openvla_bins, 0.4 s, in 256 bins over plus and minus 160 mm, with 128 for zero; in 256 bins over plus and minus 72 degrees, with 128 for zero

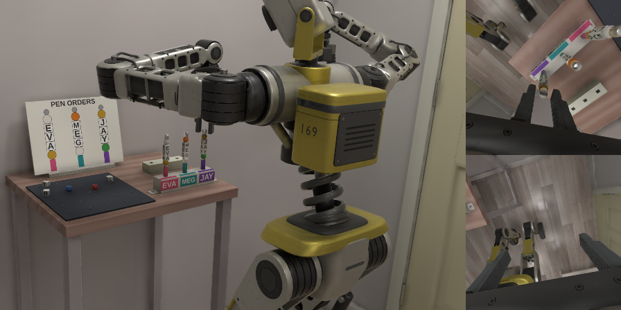R 232 -200 1549, -6 96 28, 79 -13 60, 110. L -77 -73 1472, -6 96 28, -95 -13 27, 25. Base. Camera 501, 6 -96 -28

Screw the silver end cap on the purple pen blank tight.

128 128 128 128 128 128 255 129 120 126 128 128 128 59 128 128 128
